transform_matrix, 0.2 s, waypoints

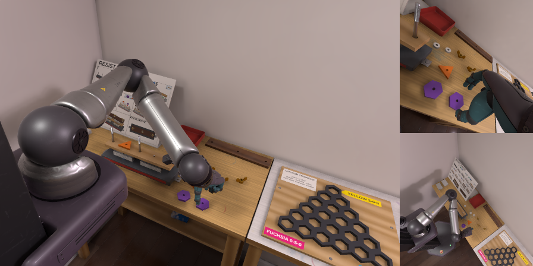R 369 -209 50, 0 0 -100, 99 -11 0, 56, tips 15 11 124, 24 82 125, 7 82 125, -9 40 66, -21 39 59. Base. Camera -204 -398 700, 77 30 -56, 41 -91 8
matrix: 0.106 0.994 0.004 0.369 0.994 -0.106 -0.001 -0.209 -0.001 0.004 -1.000 0.050; gripper: 0.056; thumb: 0.015 0.011 0.124; index: 0.024 0.082 0.125; middle: 0.007 0.082 0.125; ring: -0.009 0.040 0.066; little: -0.021 0.039 0.059
base: 0.000 0.000 0.000

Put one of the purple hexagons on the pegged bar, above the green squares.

matrix: 0.095 0.995 0.007 0.369 0.995 -0.095 -0.005 -0.209 -0.005 0.008 -1.000 0.039; index: 0.023 0.082 0.125; little: -0.022 0.039 0.059
base: 0.000 0.000 0.001
